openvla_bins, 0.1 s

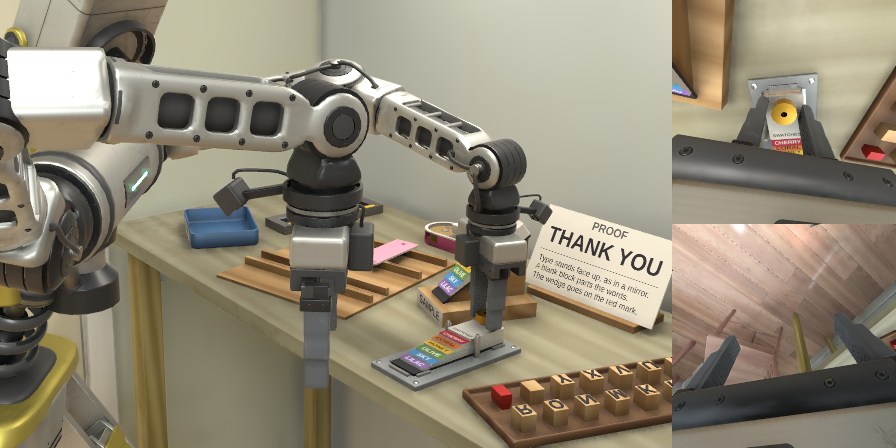R -13 109 946, -1 95 32, 6 -32 95, 110. L 202 121 1408, -2 95 32, 32 30 -90, 36. Base. Camera 608, 1 -95 -32

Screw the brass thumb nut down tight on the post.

128 128 128 128 128 128 255 128 128 128 128 89 114 83 128 128 128
